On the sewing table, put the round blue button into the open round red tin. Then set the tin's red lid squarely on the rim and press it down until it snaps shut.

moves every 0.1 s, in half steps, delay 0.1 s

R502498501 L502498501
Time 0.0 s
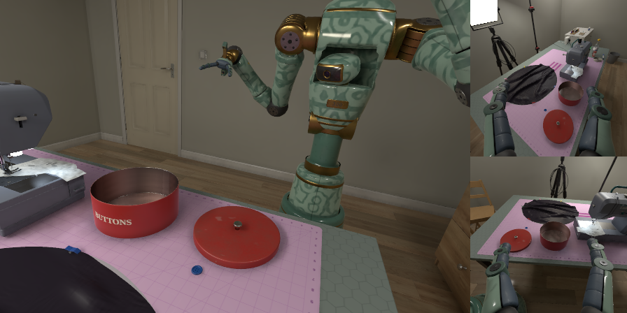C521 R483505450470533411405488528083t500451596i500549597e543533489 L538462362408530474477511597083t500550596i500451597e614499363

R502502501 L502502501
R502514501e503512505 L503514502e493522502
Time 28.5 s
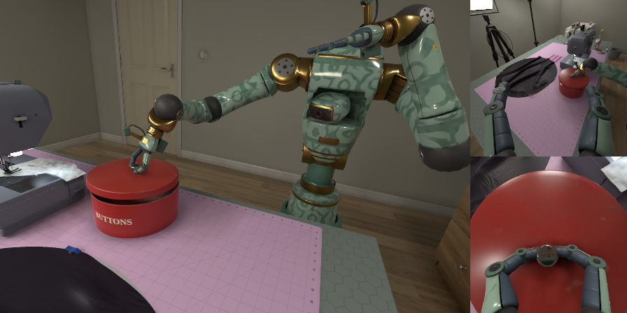C521 R444564377460586468438500579009t500488584i500508585e481536451 L538489362408530474477511597083t500550596i500451597e607530363

R503520502
R503518502
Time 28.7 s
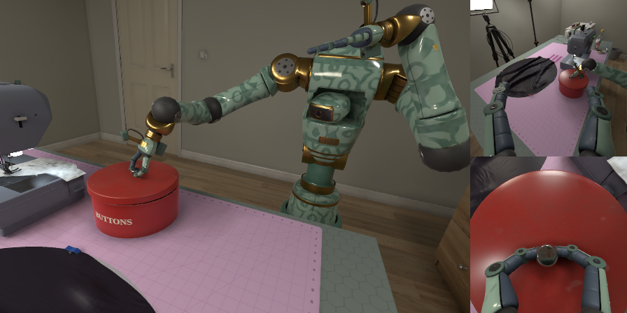C521 R444566377461587469438500579009t500488584i500508585e481536450 L538489362408530474477511597083t500550596i500451597e607530363

R503512502
R503508502
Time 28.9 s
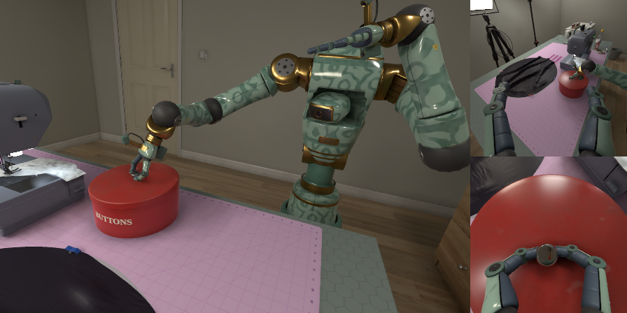C521 R444569377461587469438500579009t500488584i500508585e482537450 L538489362408530474477511597083t500550596i500451597e607530363

hold
hold
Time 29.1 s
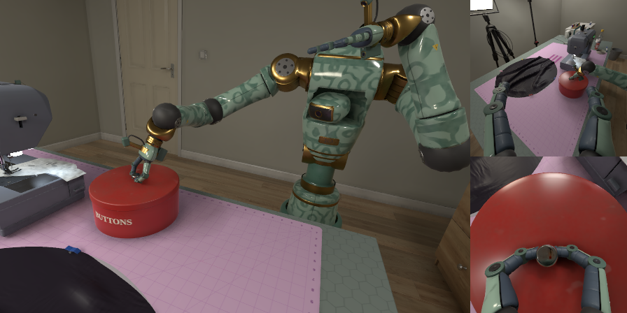C521 R444570377461587469438500579009t500488584i500508584e482537450 L538489362408530474477511597083t500550596i500451597e607530363

hold
hold
R502502501
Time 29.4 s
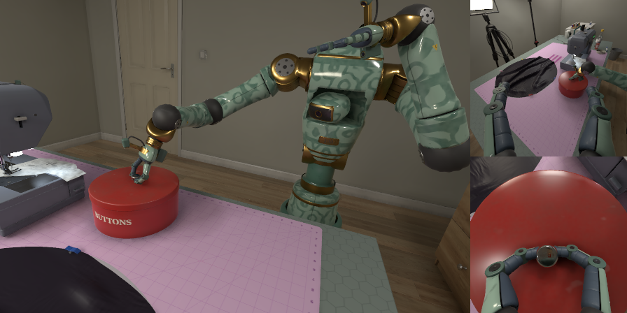C521 R444570377461587469438500579009t500488584i500508585e482538450 L538489362408530474477511597083t500550596i500451597e607530363

R502508501
R503512500
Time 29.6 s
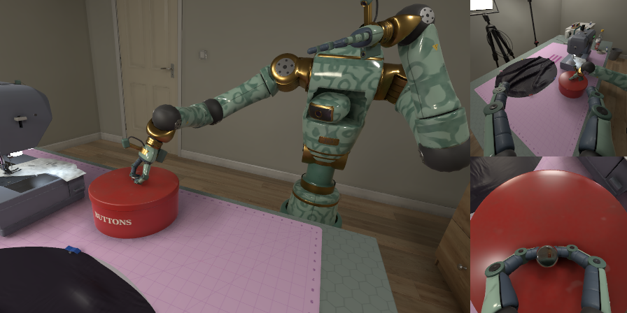C521 R444570377461586469438500579009t500488584i500508584e482538450 L538489362408530474477511597083t500550596i500451597e607530363

R503516500
R502518501
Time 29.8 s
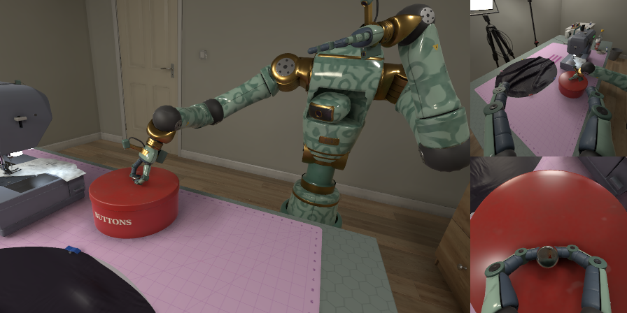C521 R444571377460586468438500579009t500489583i500508583e482538450 L538489362408530474477511597083t500550596i500451597e607530363

R502520501
R502520501
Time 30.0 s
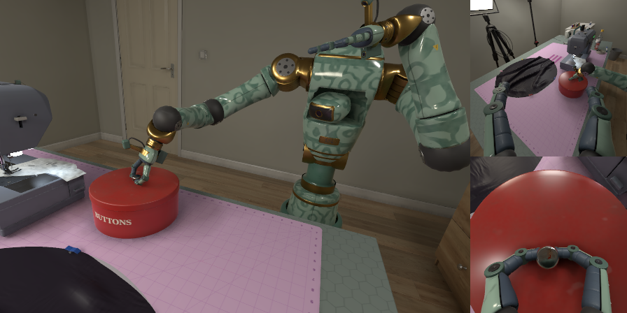C521 R444571377460586468438500579009t500489582i500509582e482538450 L538489362408530474477511597083t500550596i500451597e607530363

R503522502
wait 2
R502506501501500498500t500502500i500495500
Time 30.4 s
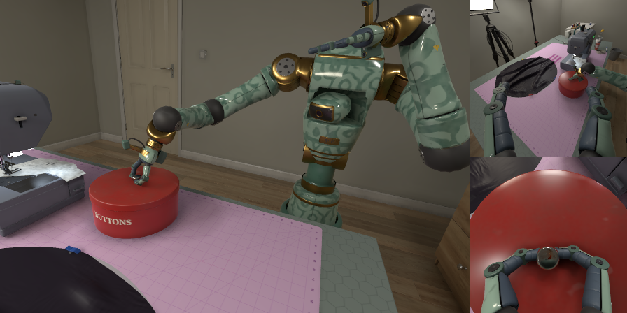C521 R444571377460586468438500579009t500489582i500509582e482538450 L538489362408530474477510597083t500550596i500451597e607531363

R502510501t500500501i500499500
Rt500498500i500502500
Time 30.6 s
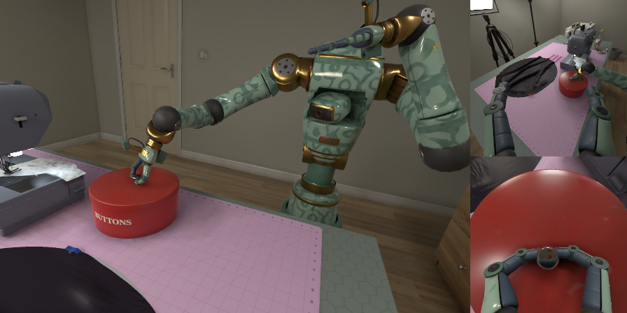C521 R444571377461586469438500579009t500489582i500509582e482538450 L538489362408530474476510597083t500550596i500451597e607531363

R503510502t500496501i500504501
R503508502t500489502i500512502
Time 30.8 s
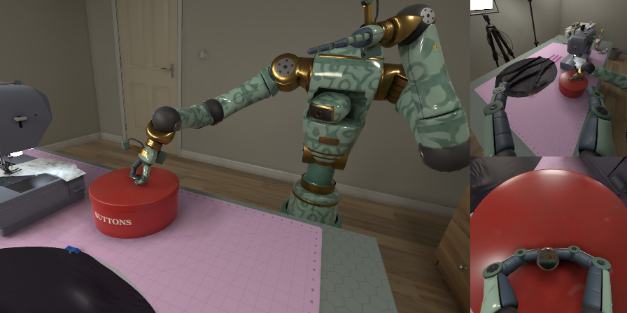C521 R444571377461586468438501579010t500488580i500509581e482538450 L538489362408530474477510597083t500550596i500451597e607530363

R505502504t500478505i500524506
R505488504t500476505i500528506
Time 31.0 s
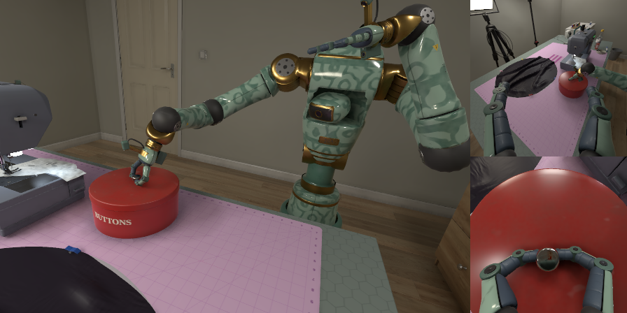C521 R444571377461586468438501579016t500485580i500512580e482538450 L538489362408530474477511597083t500550596i500451597e607530363

R506472505t500478503i500527504
R511448509t500490500i500521501
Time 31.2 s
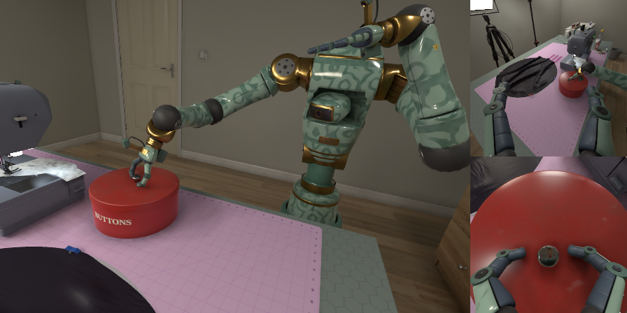C521 R444570377461587469438500579050t500468585i500529586e482538450 L538489362408530474477511597083t500550596i500451597e607530363

R520428516t500503500i500504499
R536418529t500507501i500498499
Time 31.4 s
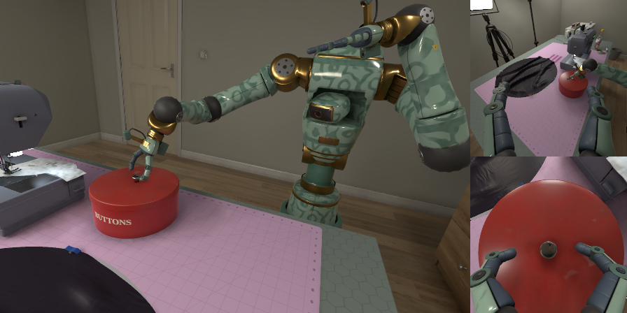C521 R445564378461587469438500579061t500462584i500534589e481536451 L537489362408530474477511597083t500550596i500451597e607530363

R550418537t500507501i500497498e488472531
R548434536i500498499
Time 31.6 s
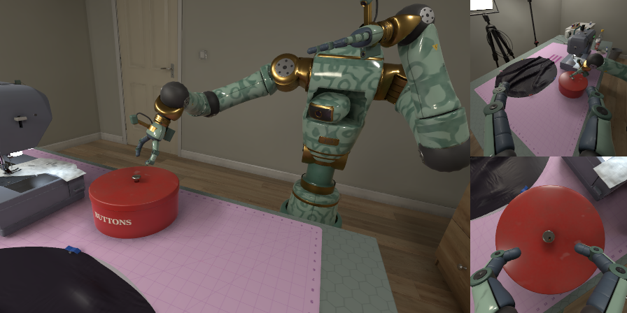C521 R449555381461586469438500579053t500467585i500531587e479532454 L538489362408530474477511597083t500550596i500451597e607530363

R538456530
R523478519
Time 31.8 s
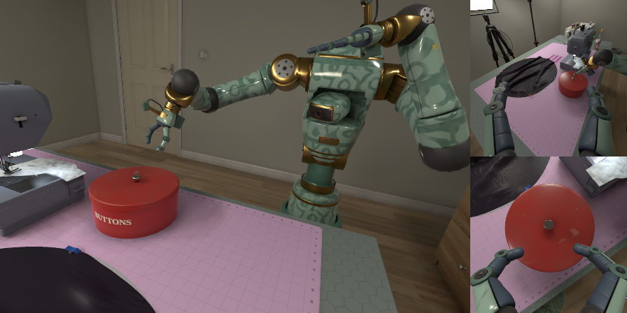C521 R454549385461586469438500579050t500469586i500530587e478529458 L538489362408530474477511597083t500550596i500451597e607530363

hold
hold
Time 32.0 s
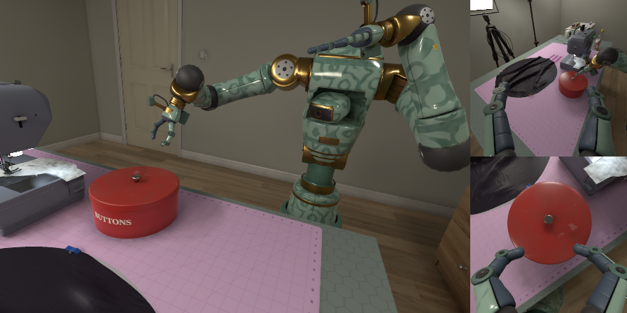C521 R456547386461586469438500578049t500470586i500530587e478528460 L538489362408530474477511597083t500550596i500451597e607530363

hold
hold
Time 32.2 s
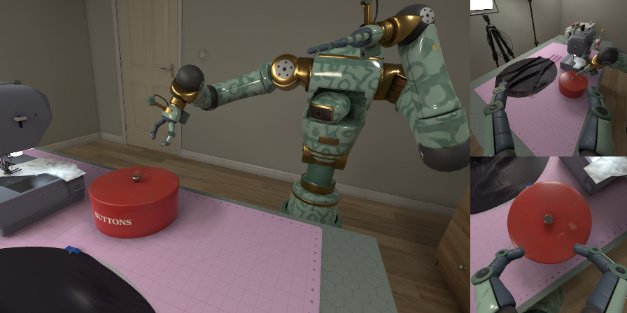C521 R456547386461586469438500579049t500470586i500530587e478528460 L538489362408530474477511597083t500550596i500451597e607530363

hold
hold
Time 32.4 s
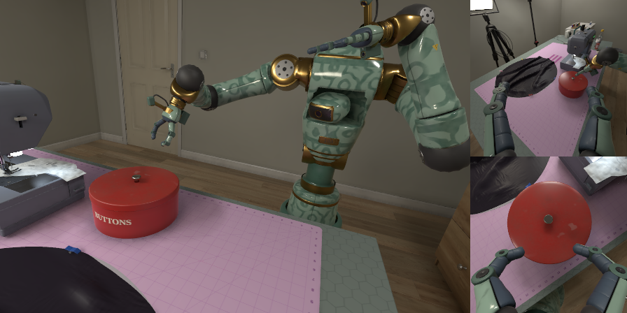C521 R456547386461586469438500579049t500470586i500530587e478528460 L538489362408530474477511597083t500550596i500451597e607530363

hold
hold
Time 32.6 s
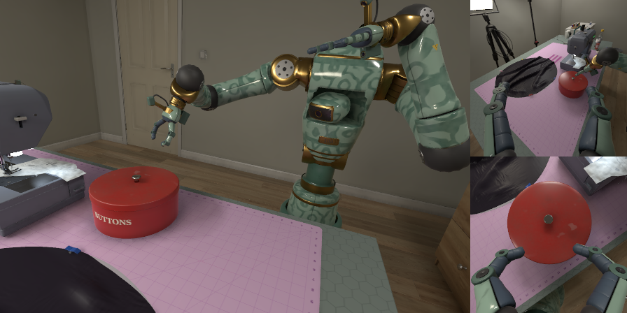C521 R456547386461586469438500579049t500470586i500530587e478528460 L538489362408530474477511597083t500550596i500451597e607530363

hold
hold
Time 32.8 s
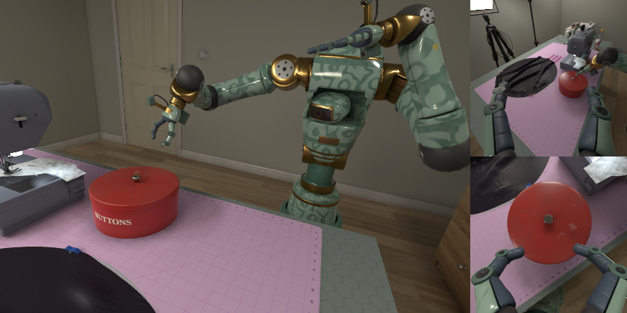C521 R456547386461586469438500579049t500470586i500530587e478528460 L538489362408530474477511597083t500550596i500451597e607530363

done
